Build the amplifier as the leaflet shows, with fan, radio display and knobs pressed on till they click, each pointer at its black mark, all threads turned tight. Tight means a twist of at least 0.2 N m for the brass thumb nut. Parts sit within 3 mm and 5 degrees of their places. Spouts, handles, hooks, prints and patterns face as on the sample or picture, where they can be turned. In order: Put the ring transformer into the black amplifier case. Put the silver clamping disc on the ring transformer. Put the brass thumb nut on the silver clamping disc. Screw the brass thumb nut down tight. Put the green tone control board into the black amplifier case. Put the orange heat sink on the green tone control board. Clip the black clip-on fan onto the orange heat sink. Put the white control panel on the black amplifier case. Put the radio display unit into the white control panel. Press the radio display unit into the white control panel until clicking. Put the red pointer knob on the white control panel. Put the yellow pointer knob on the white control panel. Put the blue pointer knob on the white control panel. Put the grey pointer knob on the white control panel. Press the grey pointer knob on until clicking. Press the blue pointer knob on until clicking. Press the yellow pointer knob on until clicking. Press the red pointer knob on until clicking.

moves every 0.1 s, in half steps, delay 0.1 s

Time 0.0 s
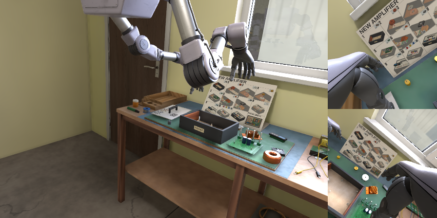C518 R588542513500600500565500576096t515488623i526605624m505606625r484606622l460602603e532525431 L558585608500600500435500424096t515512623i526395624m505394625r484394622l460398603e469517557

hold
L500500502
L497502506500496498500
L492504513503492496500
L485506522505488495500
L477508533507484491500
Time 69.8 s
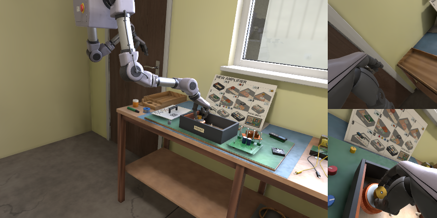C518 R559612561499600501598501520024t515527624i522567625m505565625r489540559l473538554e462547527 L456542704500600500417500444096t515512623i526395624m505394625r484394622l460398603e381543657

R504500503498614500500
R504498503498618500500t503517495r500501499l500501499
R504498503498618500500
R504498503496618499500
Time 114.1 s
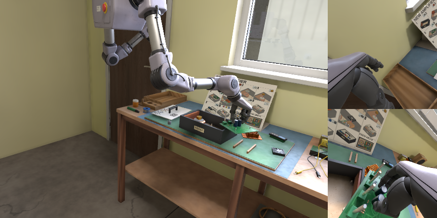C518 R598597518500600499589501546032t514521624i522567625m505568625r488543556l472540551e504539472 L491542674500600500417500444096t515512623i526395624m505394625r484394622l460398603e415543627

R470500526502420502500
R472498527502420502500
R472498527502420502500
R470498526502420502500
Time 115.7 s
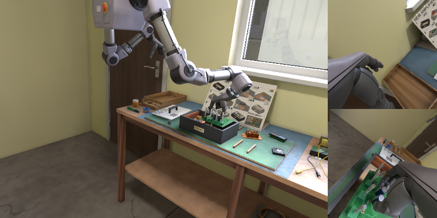C518 R577600536500600499428501569032t514521624i522567625m505568625r488543556l472540551e523538496 L491542674500600500417500444096t515512623i526395624m505394625r484394622l460398603e415543627

R502498500500500500500
hold
hold
R500508498498504502500
R500520498498506502500
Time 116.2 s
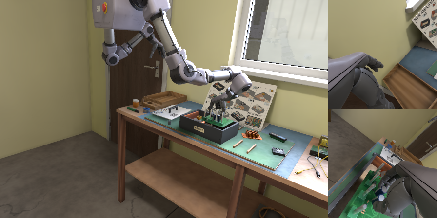C518 R577600536499600498428501569032t514521624i522567625m505568625r488543556l472540551e524538496 L491542674500600500417500444096t515512623i526395624m505394625r484394622l460398603e415543627

R500538500498504502500
R500548500
R498544502
R500530500
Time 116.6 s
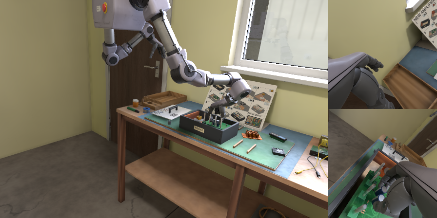C518 R577609536498600497429501571032t514521624i522567625m505568625r488543556l472540551e525538500 L490542674500600500417500444096t515512623i526395624m505394625r484394622l460398603e415543627

R500514500
hold
hold
hold
R500506498
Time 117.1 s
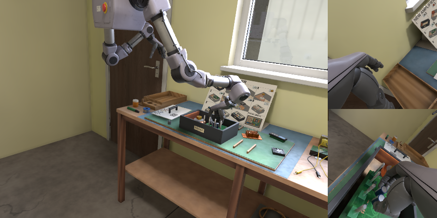C518 R577611536499600497429501571032t514521624i522567625m505568625r488543556l472540551e525538501 L491542674500600500417500444096t515512623i526395624m505394625r484394622l460398603e415543627

R500512498
R500514500
R502514500
R502514500
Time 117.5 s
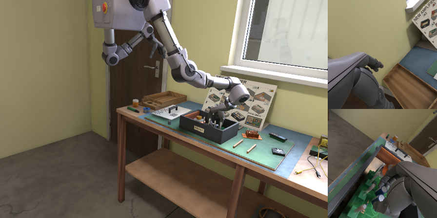C518 R577614536499600497429501571032t514521624i522567625m505568625r488543556l472540551e526538502 L490542674500600500417500444096t515512623i526395624m505394625r484394622l460398603e415543627

R500512500
Rt506539485
R500502500
hold
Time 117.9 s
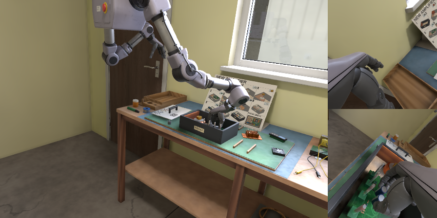C518 R577616536499600497429501571032t515521624i522567625m505568625r488543556l472540551e526537503 L491542674500600500417500444096t515512623i526395624m505394625r484394622l460398603e415543627

hold
Rt504530491i499486496m500484494
R500500500t501510498i500495499m500494498
R500498500t500499500i500501500m500501500
hold
R500498498i500501500m500501500
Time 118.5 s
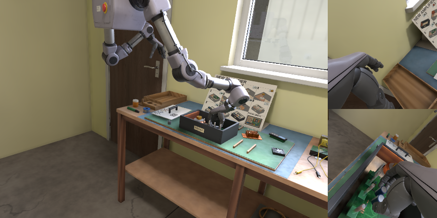C518 R577615536499600497429501571036t515518624i522569625m505570626r488543556l472540551e526537503 L491542674500600500417500444096t515512623i526395624m505394625r484394622l460398603e415543627

R500494500t500501500
R500482500t500498500i500503500m500503500
R500466498t500496500i501507500m500507500r500499503l500499502
R501444492502494498500t500494500i501510500m500509500r500498506l501498505
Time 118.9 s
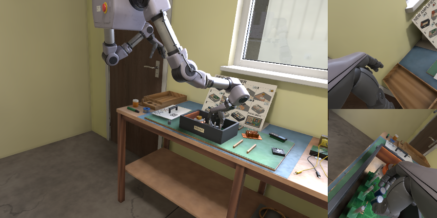C518 R577612536499600497429501571042t515516624i523573625m505573626r488542556l472540551e525538501 L491542674500600500417500444096t515512623i526395624m505394625r484394622l460398603e415543627

R502430488502490498500t500493500i501510500m500510500r500497507l501498506
R502444484502486500500t500492500i501510500m500510500r500499506l500499505
R502466482502484500500t500491500i501510500m500510500r500500504l500500503
R500488488502488500500t500494500l500500502
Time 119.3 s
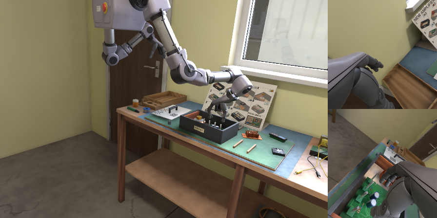C518 R577601533500600499423501564065t515506624i524586626m505587626r489540565l473538558e524538495 L491542674500600500417500444096t515512623i526395624m505394625r484394622l460398603e415543627

hold
Rr500500501
hold
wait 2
B500498502
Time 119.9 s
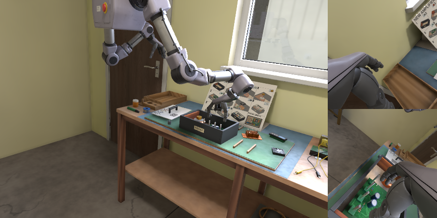C518 R577600532500600499422501562071t515503624i524590625m505590626r489540566l473538559e525537495 L491542674500600500417500444096t515512623i526395624m505394625r484394622l460398603e415543627

B499491508
B498480516
B498469525
B498458534
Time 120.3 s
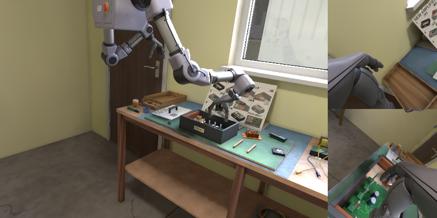C518 R581600532500600499419500559071t515503624i524590625m505590626r489540566l473538559e530538492 L489542670500600500420500440096t515512623i526395624m505394625r484394622l460398603e416543620

B498450541
B498442548
B498437552
R502500500 B498432556
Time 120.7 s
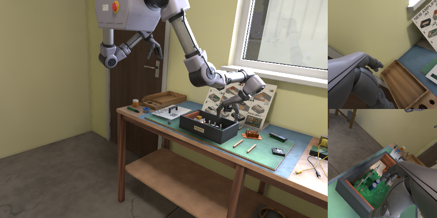C518 R594600531500600499412500547071t515503624i524590625m505590626r489540566l473538559e549537485 L485542655500600500429500430096t515512623i526395624m505394625r484394622l460398603e419543596

B498431557
B498430558
B498430557
B498433554
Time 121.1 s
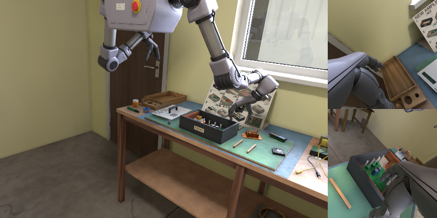C518 R612600531500600499405501532071t515503624i524590625m505590626r489540566l473538559e574537479 L483542636500600500441500419096t515512623i526395624m505394625r484394622l460398603e427543567

B498437552
B498444547
B498453539
B498460533
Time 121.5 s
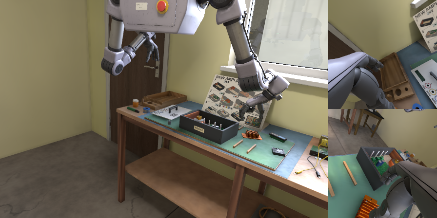C518 R625600535500600499402501519071t515503624i524590625m505590626r489540566l473538559e596537478 L483542621500600500453500412096t515512623i526395624m505394625r484394622l460398603e438543545

B498471524
B498481516
hold
hold
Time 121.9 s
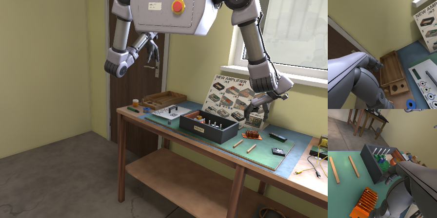C518 R630600536500600499401501514071t515503624i524590625m505590626r489540566l473538559e604537478 L484542615500600500457500410096t515512623i526395624m505394625r484394622l460398603e443543536

hold
hold
hold
hold
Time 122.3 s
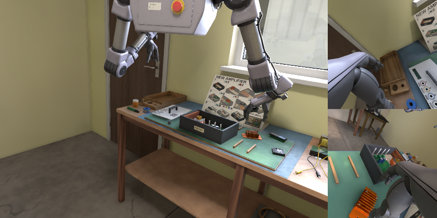C518 R630600536500600499401501514071t515503624i524590625m505590626r489540566l473538559e603537478 L484542615500600500457500410096t515512623i526395624m505394625r484394622l460398603e442543537

hold
R500512500
R500526500
R498550500
R498566498
